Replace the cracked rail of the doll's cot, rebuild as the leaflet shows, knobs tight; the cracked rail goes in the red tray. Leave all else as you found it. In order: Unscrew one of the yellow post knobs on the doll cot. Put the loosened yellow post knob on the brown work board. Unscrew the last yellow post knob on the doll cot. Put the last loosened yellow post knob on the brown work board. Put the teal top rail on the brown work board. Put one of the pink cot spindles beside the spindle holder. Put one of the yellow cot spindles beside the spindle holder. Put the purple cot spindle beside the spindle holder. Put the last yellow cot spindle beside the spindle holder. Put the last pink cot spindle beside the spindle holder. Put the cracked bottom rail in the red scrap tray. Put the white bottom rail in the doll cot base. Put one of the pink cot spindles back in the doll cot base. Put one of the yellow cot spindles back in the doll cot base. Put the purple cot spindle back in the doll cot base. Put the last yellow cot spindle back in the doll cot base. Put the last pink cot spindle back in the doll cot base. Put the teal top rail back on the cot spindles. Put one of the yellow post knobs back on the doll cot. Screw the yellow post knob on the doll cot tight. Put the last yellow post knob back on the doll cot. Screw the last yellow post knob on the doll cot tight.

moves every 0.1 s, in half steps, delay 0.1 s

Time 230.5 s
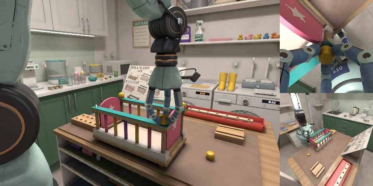C514 R512545360499600500459499409021t500481646i516509646m483509646e451432326

R498498500500564500500t500497500i503502500m497501500
Rt500495500i504503500m496502500
Rt500494500i505503500m495502500
R500500500500500500500t500496500m497502500
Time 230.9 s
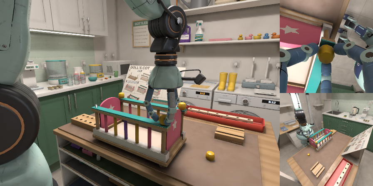C514 R512545360499600500427499431030t500477646i519511646m480511647e451432326

hold
R500500500500492500500
R500500500500454500500
R500500500500412500500
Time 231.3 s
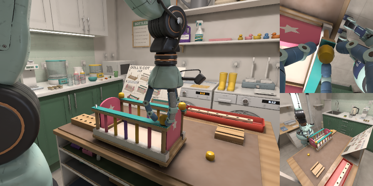C514 R512545360499600500432499427036t500474646i523513646m478513647e451432326

R500500500500394500500
R500500500500388500500
R500500500500388500500
R500500500500388500500
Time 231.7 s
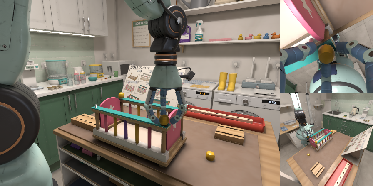C514 R512545360499600500504500400036t500474646i523513646m478513647e451432326

R502500500500388500500
R502500500500390500500
R500500500500388500500
R500500500500388500500
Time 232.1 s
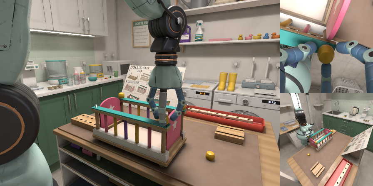C514 R512545360499600500577500436036t500474646i523513646m478513647e451432326

R500500500500390500500
R500500500500390500500
R500500500500388500500
R500500500500388500500
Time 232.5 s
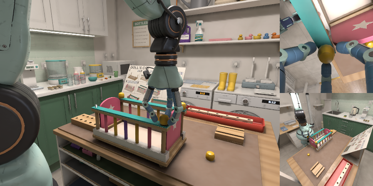C514 R512545360500600500599500515036t500474646i523513646m478513647e451432326

R500500500500390500500
R500500500498388500500
R500500500498390500500
R500500500500386500500
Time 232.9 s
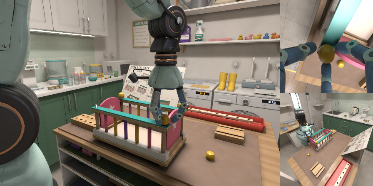C514 R512545360500600499556501583036t500474646i523513646m478513647e451432326

R500500500500388500500
R500500500498390500500
R500500500498388500500
R500500500500388500500
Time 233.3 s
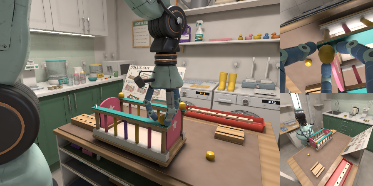C514 R512545360500600499476501597036t500474646i523513646m478513647e451432326

R500500500500388500500
R500500500500388500500t500504500i496498500m504498500
R500500500500390500500
R500500500498390500500t500504500m504497500
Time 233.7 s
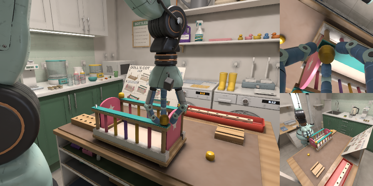C514 R512545360500600500412500548032t500476646i521512646m479512647e451432326

R500500500498388500500t500504500i496498500m505497500
R500500500500402500500t500504500i496498500m505497500
R500500500500480500500t500504500i496498500m501500499
R500498498500564500500t500502499i497498499m505498498
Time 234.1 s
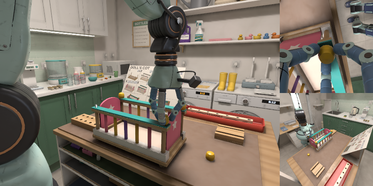C514 R512545360500600499402500479025t500480647i518511647m482509648e451432326

R500500500500604500500t500507497i491495495m511494494
R500500500500612500500t500511495i485492492m517489491
R500498500500612500500t500511494i484493491m517488490
R500498500500610500500
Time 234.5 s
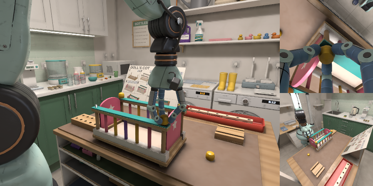C514 R512545360499600499414500552021t500482646i517508646m484510646e451432326

R500498500500612500500i484494492
R500498500500612498500t500510495
R502498500500612498500i484495492
R502496500500612500500
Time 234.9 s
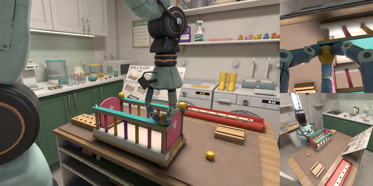C514 R512545360500600499480501598021t500482645i517508646m484510646e451432326

R502496500502612500500
R502498500502612500500
R500496498500612500500
R500496498500614500500
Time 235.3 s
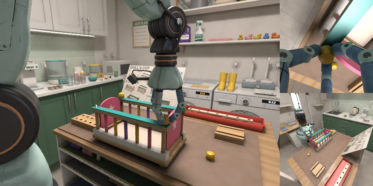C514 R512545360499600500560501580021t500482645i517508646m484510646e451432326

R500498498500612500500i483496492m515488491
R500496498500612500500
R500496498500610500500
R500496498500612500500
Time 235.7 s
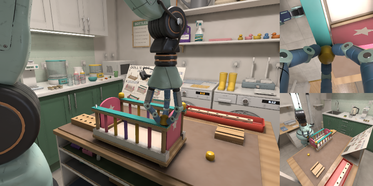C514 R512545361499600499600501509021t500482645i516509646m484509646e451432326

R500496498500614500500
R500496498500612500500
R500496498500612500500
R498496498500612500500
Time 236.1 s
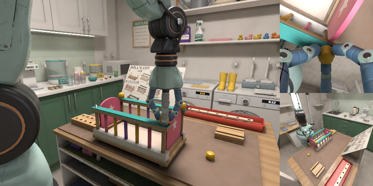C514 R512545361499600500573500432021t500481646i516509646m483509646e451432326

R498496498500610500500
R498496498500610500500
R500496498500612498500
R500496500500612498500t500508497i488497495m512492494
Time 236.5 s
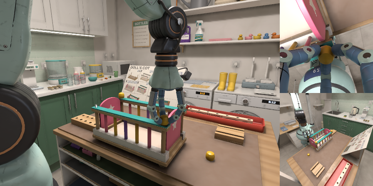C514 R512545360499600500499500400021t500481646i516509646m483509647e451432326

R498496500500612500500t500503499i496499498m505497498
R500496500500604500500t500499500i501500500m499501500
R500496500500566500500t500497500i503502500m497501500
Rt500495500i504502500m496502500
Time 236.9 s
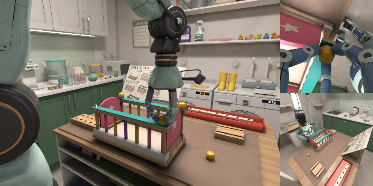C514 R512545360500600499429499430025t500480646i517509646m481510647e451432326

hold
R500502500500500500500t500498500i502502500m497502500
Rt500499500i502502500
R498502500t500499500m499501499
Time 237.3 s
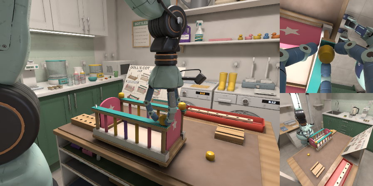C514 R512545360500600500426499433033t500476646i521512646m478512647e451432325

R498504500500492500500
R498504500500456500500
R500502500500418500500
R500500500500400500500t500499500
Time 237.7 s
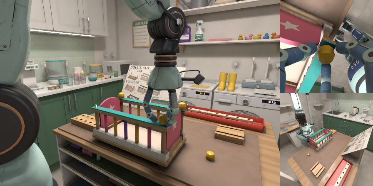C514 R511546360500600500443499418035t500475646i522513646m477513646e451432326

R500500500500398500500
R500500500500396500500
R500500500500396500500
R500500500500396500500
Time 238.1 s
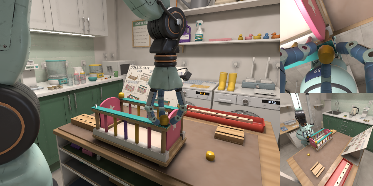C514 R512546360500600500517500401036t500474646i522513646m477513646e451432326

R500500500500396500500
R500500500500396500500
R500498500500396500500
R500498500500396500500
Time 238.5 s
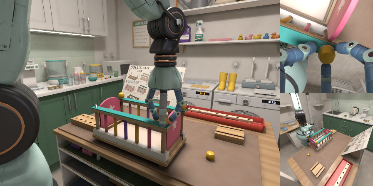C514 R511546360500600500581500442036t500474646i522513646m477513646e451432326

R500500500500396500500
R500500500500396500500
R500500500498396500500
R502500500498396500500
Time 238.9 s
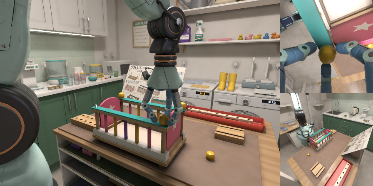C514 R511545360500600500599500516036t500474646i522513646m477513646e451432325

R500500502500396500500
R500500500500396500500
R500500500500394500500
R500500500498396500500
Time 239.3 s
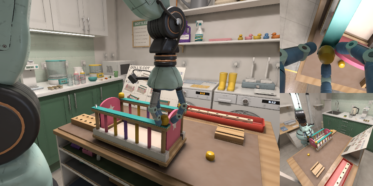C514 R512545360500600500559500581036t500474646i522513646m477513646e451432325

R500500500498396500500
R500500500500396500500
R500500500500396500500
R500500500500394500500
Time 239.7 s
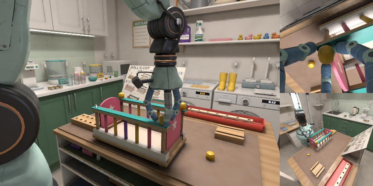C514 R512545360500600500485500599036t500474646i522513646m477513646e451432326

R500500500498396500500
R500500500498396500500
R500500500500396500500t500504500i497498500m504498500
R500500500500396500500
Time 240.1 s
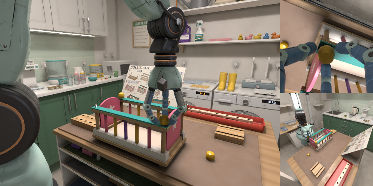C514 R512545360500600499420500559036t500474646i522513646m477513646e451432326

R500500500500394500500i497498500m504498500
R500500500500394500500t500504500i496498500m504498500
R500500500500410500500m504498500
R500500500500484500500t500504500i496498500m504498500
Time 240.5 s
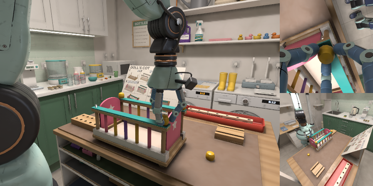C514 R512545360500600500401500486026t500479646i518511646m482510646e451432326

R500500500500566500500t500499500i500499500m501500500
R500500500500606500500t500504498i494496497m506496497
R500500500500612500500t500509496i487494493m512492493
R500500500500612500500t500513494i483492491m516489490
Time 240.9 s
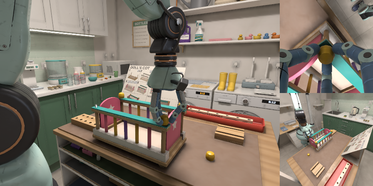C514 R511545360500600500405500532023t500480646i517509646m484511647e451432326

R500500500500614500500t500512495i484493492
R500498500500612500500m514488491
R500498500500612500500
R500498500500612500500
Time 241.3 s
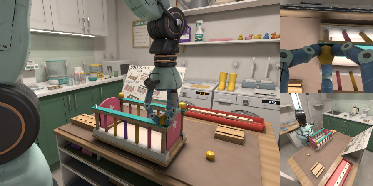C514 R511546360500600499461500592021t500481646i516509646m484510646e451432326

R500498498500610500500
R500498498500612500500
R500498498500614500500
R500498498502612500500
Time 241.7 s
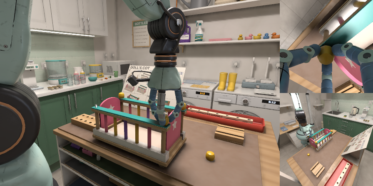C514 R511546360499600499542501591021t500481646i516509646m484510646e451432326

R500498498502612500500
R500498498500614500500
R500498498500612500500i485493492m514487491
R498498498500610500500
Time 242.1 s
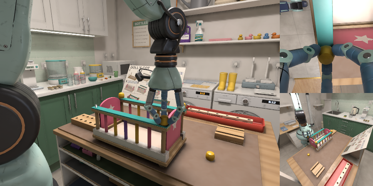C514 R512546360499600500596501529021t500481646i516509646m484510646e451432326

R498498498500610500500
R498498498500614500500
R498498498500614500500
R498498500500612500500
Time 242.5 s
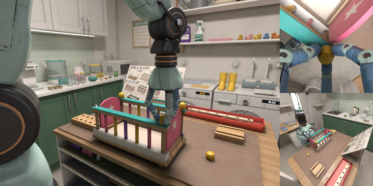C514 R512546360499600500586500449021t500481646i516509646m484510646e451432326

R498498500500612500500
R498498500500612500500i485494492m513486491
R498498500500614500500
R498498500500610500500
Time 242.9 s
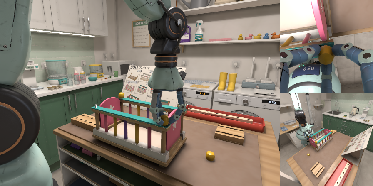C514 R512546360499600500519500402021t500481646i515509646m484510646e451432326

R498496500500612500500t500508496i489495495m510490494
R498496502500612500500t500503499i496498499m504497499
R498498502500606500500t500499500i501500500m499501500
R498498502500566500500t500497500i503501500m497501500
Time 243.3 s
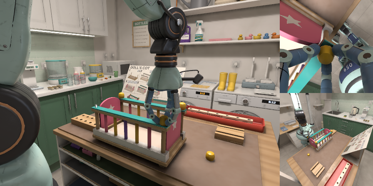C514 R512546360499600500441499419023t500480646i516510646m483510647e451432326

R500498502500524500500t500496499i504502499m496502499
Rt500497500
Rm498501500
Ri502501500m498501500
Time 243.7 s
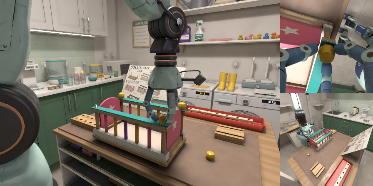C514 R512545360499600500426499433031t500476646i520512645m480512646e451432326

R500502498t500499500i502501501
R500502498500492500500t500499500
R500502498500454500500m499500501
R500500498500412500500
R500500500500392500500t500499500i501500500
